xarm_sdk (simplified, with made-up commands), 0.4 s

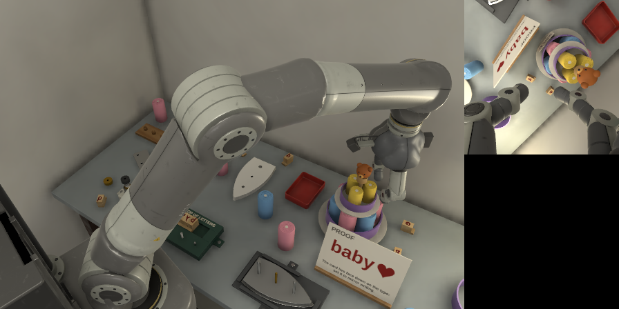R 612 -182 270, 3 5 -100, 62 78 6, 37, tips 0 -31 176, 30 124 157, 0 29 178, -30 124 157. Base. Camera -18 -474 996, 43 57 -70, 77 -64 -5
arm.set_servo_cartesian([612.3, -182.2, 269.8, 176.6, -0.5, 141.5])
arm.set_gripper_position(204)
arm.move_thumb(0.0, -31.3, 176.3)
arm.move_index(30.3, 124.5, 156.8)
arm.move_middle(0.0, 28.5, 178.1)
arm.move_ring(-30.3, 124.5, 156.8)
base.move(0.0, 0.0, 0.0)

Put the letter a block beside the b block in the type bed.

arm.set_servo_cartesian([657.5, -236.9, 189.4, 176.6, -0.1, 119.8])
arm.set_gripper_position(203)
arm.move_thumb(0.0, -30.9, 176.2)
arm.move_index(30.3, 124.2, 157.1)
arm.move_middle(0.0, 28.1, 178.0)
arm.move_ring(-30.3, 124.2, 157.1)
